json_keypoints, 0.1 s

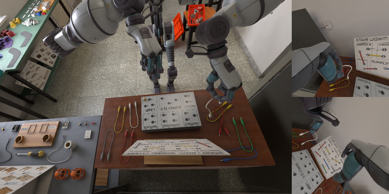R 690 -69 390, 30 -16 -94, 87 44 21, 45, tips 22 9 153, 23 95 142, 8 54 93. L 767 188 281, 17 -9 -98, -78 -62 -8, 0, tips 24 -48 134, 28 -64 136, 9 -56 79. Base. Camera 1030 -27 799, -49 -12 -86, 3 99 -16
{"right": {"points": [653.8, -49.2, 503.1, 661.6, -83.0, 383.7, 718.7, -54.0, 397.1], "thumb": [21.7, 8.9, 153.4], "index": [23.5, 95.2, 142.3], "middle": [8.3, 54.3, 93.0]}, "left": {"points": [746.9, 198.9, 398.4, 759.5, 181.8, 279.9, 775.1, 194.1, 281.5], "thumb": [24.4, -47.8, 133.8], "index": [28.2, -64.1, 136.2], "middle": [8.6, -55.8, 78.7]}, "base": [0.0, 0.0, 0.000]}

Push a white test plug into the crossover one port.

{"right": {"points": [640.0, -45.7, 473.5, 665.7, -81.3, 358.5, 709.4, -49.9, 371.9], "thumb": [23.2, 19.1, 141.2], "index": [24.5, 92.7, 136.0], "middle": [8.2, 54.2, 93.3]}, "left": {"points": [746.1, 176.2, 406.3, 758.1, 160.0, 287.6, 775.5, 169.6, 289.7], "thumb": [25.5, -57.3, 129.2], "index": [29.8, -55.2, 130.3], "middle": [8.6, -55.6, 77.9]}}
